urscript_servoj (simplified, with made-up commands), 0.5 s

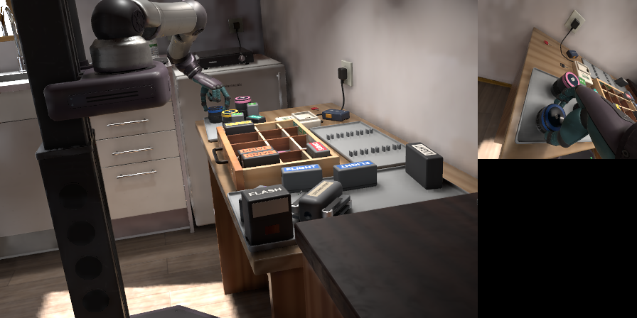R joints -55 92 60 41 81 -91 -54, 352 575 818, -1 -1 -100, 88 -47 0, 57, tips 15 10 125, 24 82 125, 7 83 125, -10 40 66, -21 39 60. Torso joints 749. Base. Camera 68 -1181 1195, 19 93 -31, 97 -23 -10
servoj([-0.9622, 1.6092, 1.0542, 0.7135, 1.4134, -1.5810, -0.9356])
rq_move(103)
set_thumb([0.015, 0.010, 0.125])
set_index([0.024, 0.082, 0.125])
set_middle([0.007, 0.083, 0.125])
set_ring([-0.010, 0.040, 0.066])
set_little([-0.021, 0.039, 0.060])
set_torso([0.749])
set_base([0.000, 0.000, 0.0000])

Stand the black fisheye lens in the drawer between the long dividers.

servoj([-0.9625, 1.6136, 1.0523, 0.7119, 1.4110, -1.5740, -0.9333])
rq_move(151)
set_thumb([0.015, 0.020, 0.124])
set_index([0.024, 0.077, 0.125])
set_middle([0.007, 0.077, 0.124])
set_ring([-0.010, 0.040, 0.063])
set_little([-0.021, 0.039, 0.058])
